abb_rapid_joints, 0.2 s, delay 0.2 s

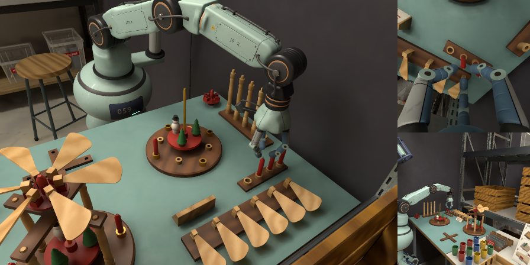R joints -17 54 41 -3 76 -75, 636 189 917, 1 -1 -100, -3 100 -1, 26, tips 0 -21 147, 18 11 147, -18 10 147. Torso joints 236. Base. Camera 1016 -296 1432, -65 44 -62, 54 84 4
MoveAbsJ [-16.5,53.9,40.9,-3.3,75.8,-74.6], vmax, fine, tool0;
g_MoveTo 26.2;
Set_thumb [0.0,-21.3,146.6];
Set_index [18.5,10.9,147.0];
Set_middle [-17.7,10.2,146.7];
Set_torso [236.2];
Set_base [0.0,0.0,0.0];

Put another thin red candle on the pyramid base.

MoveAbsJ [-16.2,54.8,42.1,-2.9,74.0,-74.9], vmax, fine, tool0;
Set_index [18.6,10.9,147.0];
Set_middle [-17.8,10.4,146.7];
Set_base [-0.2,0.1,0.0];
